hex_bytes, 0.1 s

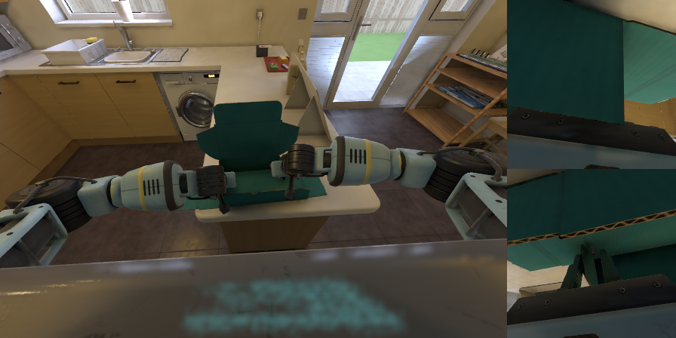R 106 494 410, -7 86 50, -99 -1 -14, 30. L -120 503 378, -7 80 59, -99 0 -12, 3. Base. Head -3 49. Camera 525, 0 75 66, 100 0 0

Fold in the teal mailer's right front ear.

8007F1764800800800B9D80C8008077F88217F8F64800800800800800
